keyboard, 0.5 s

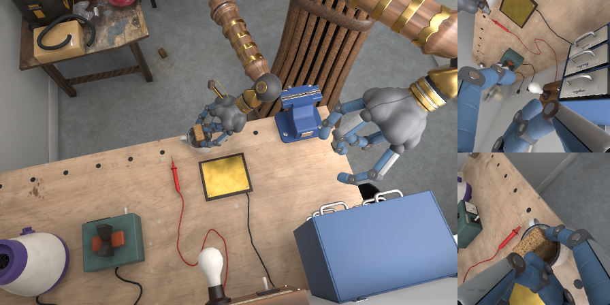R -114 939 451, -73 66 -17, 65 75 16, 0, tips 0 33 117, 39 0 186, 0 -6 152, -39 1 185. L 209 601 234, -61 74 -26, 76 65 5, 0, tips 0 -35 117, 53 0 179, 0 3 155, -52 0 179. Camera 1047, -3 93 37, 100 3 0

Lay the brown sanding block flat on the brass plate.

R> r90 w1 index 0 1 0
